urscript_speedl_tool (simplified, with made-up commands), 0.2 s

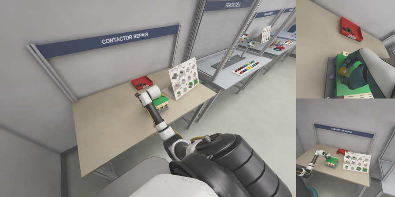R 2 593 536, -1 100 0, -14 0 99, 19, tips 11 31 123, 24 65 125, 6 66 125, -10 40 63, -21 40 56. Base. Head -32 46. Camera 709, 0 72 69, 100 0 0

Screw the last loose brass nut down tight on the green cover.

speedl(in_tool([0.003, 0.001, 0.003, 0.00, 0.01, 2.05]), a=5)
rq_move(248)
set_thumb([0.002, 0.005, -0.004])
set_index([0.000, -0.005, -0.002])
set_middle([0.002, -0.006, -0.002])
set_ring([0.000, 0.000, -0.008])
set_little([-0.002, -0.002, -0.006])
set_base([0.000, 0.000, 0.00])
set_head([0.00, 0.00])
